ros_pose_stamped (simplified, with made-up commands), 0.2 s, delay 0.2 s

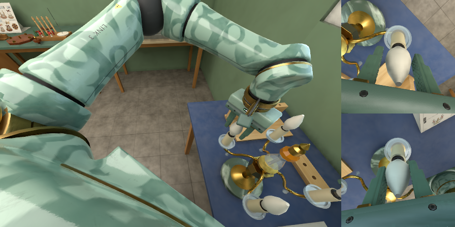R 379 -286 288, 0 2 -100, -92 -40 0, 33. L 400 -12 283, -1 -1 -100, 36 93 -1, 45. Base. Head 34 52. Camera 115 42 627, 51 35 -79, 56 -83 0
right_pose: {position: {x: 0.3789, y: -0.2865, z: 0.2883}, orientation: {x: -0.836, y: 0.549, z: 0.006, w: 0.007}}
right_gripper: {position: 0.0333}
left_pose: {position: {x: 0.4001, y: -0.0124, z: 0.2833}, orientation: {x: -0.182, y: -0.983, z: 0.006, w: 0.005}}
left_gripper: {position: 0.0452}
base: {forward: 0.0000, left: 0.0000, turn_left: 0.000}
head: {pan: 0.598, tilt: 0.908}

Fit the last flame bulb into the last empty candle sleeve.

right_pose: {position: {x: 0.3794, y: -0.2867, z: 0.2878}, orientation: {x: -0.509, y: 0.860, z: 0.011, w: 0.003}}
right_gripper: {position: 0.0235}
left_pose: {position: {x: 0.3998, y: -0.0121, z: 0.2836}, orientation: {x: 0.202, y: -0.979, z: 0.010, w: 0.006}}
base: {forward: 0.0000, left: -0.0001, turn_left: 0.000}
